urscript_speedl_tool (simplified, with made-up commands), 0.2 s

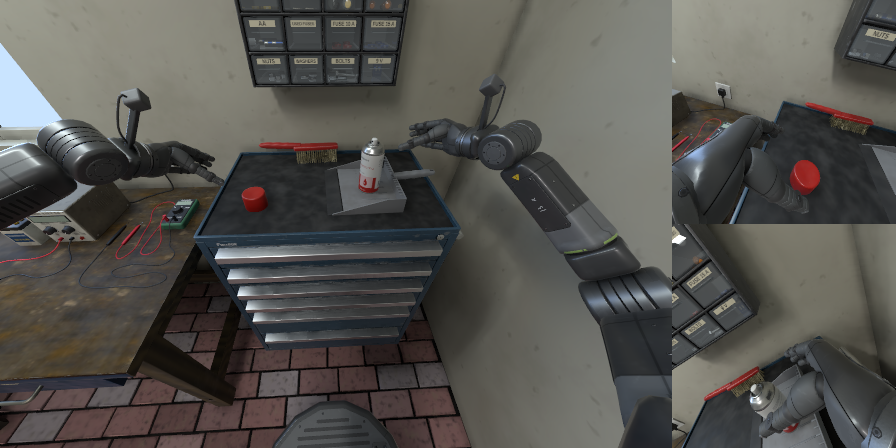R 186 235 560, -83 38 40, 44 0 90, 96, tips 15 -13 123, 21 106 124, 4 106 125, -13 107 122, -28 104 102. L -293 278 475, 60 70 39, 54 0 -84, 96, tips 16 12 123, 22 -104 125, 4 -106 126, -12 -107 122, -28 -105 102. Camera 418, 0 69 72, 100 0 0

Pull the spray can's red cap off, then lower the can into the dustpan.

halt
